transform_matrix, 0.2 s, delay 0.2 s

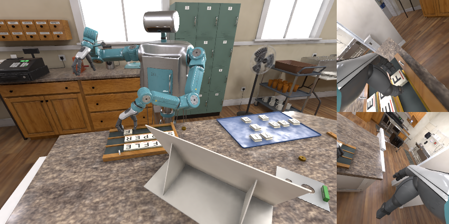R 421 -342 314, 0 0 -100, 100 0 0, 96, tips 15 -12 123, 21 106 124, 4 106 125. L 516 4 52, 0 0 -100, -58 82 0, 51, tips 15 -14 124, 21 -80 126, 4 -80 125. Base. Camera 1064 506 542, -80 -37 -48, -42 91 -1
right matrix: -0.001 1.000 0.002 0.421 1.000 0.001 0.001 -0.342 0.001 0.002 -1.000 0.314; gripper: 0.096; thumb: 0.015 -0.012 0.123; index: 0.021 0.106 0.124; middle: 0.004 0.106 0.125
left matrix: -0.818 -0.576 0.002 0.516 -0.576 0.818 -0.002 0.004 0.000 -0.002 -1.000 0.052; gripper: 0.051; thumb: 0.015 -0.014 0.124; index: 0.021 -0.080 0.126; middle: 0.004 -0.080 0.125
base: 0.000 0.000 0.000

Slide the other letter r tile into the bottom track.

right matrix: -0.001 1.000 0.003 0.421 1.000 0.001 0.000 -0.342 0.000 0.003 -1.000 0.314
left matrix: -0.818 -0.576 0.000 0.466 -0.576 0.818 -0.001 0.070 0.001 -0.001 -1.000 0.066; gripper: 0.052; thumb: 0.015 -0.013 0.124; index: 0.021 -0.079 0.126
